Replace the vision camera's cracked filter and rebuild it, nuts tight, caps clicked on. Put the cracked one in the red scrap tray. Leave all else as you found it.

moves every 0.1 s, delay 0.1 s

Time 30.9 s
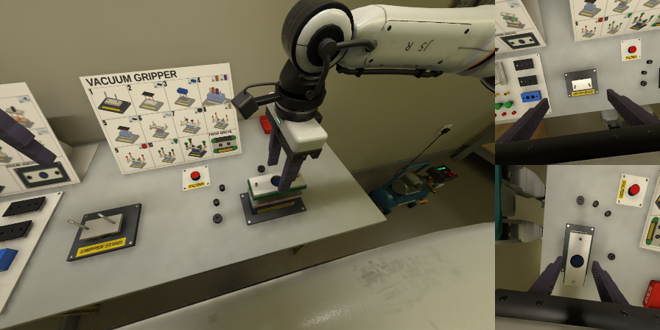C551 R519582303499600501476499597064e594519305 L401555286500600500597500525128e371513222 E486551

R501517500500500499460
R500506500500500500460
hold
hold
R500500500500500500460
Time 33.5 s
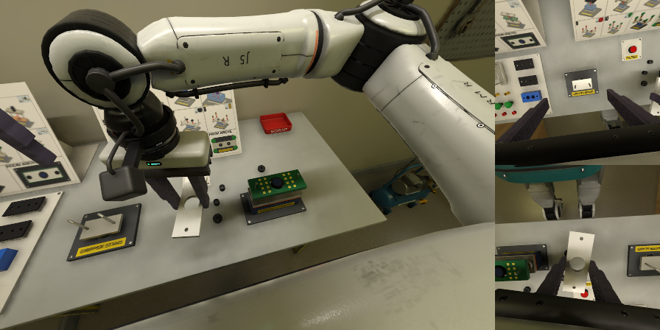C551 R472582285501600500400501495049e542520310 L401555286500600500597500525128e372513222 E486551

R487553497500489502500
R496553500
R500542500
R501527500
R501513500
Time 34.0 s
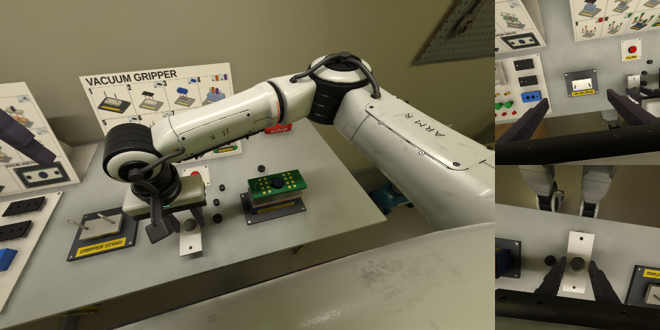C551 R465608282500600500403500476049e534534309 L401555286500600500597500525128e372513222 E486551

hold
hold
hold
R500506501
R500513501
R500513500
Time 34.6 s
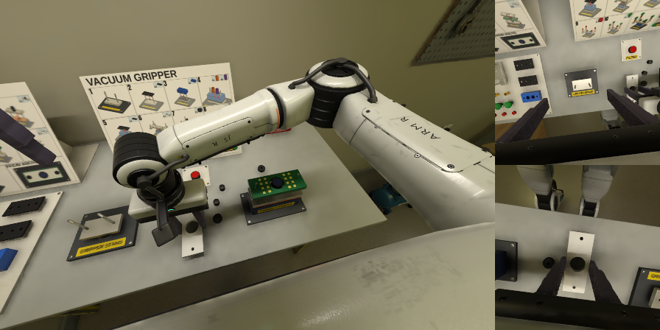C551 R465613282500600500403500476049e535536310 L401555286500600500597500525128e372513222 E486551

R500510500500500500515
R500506500
hold
hold
hold
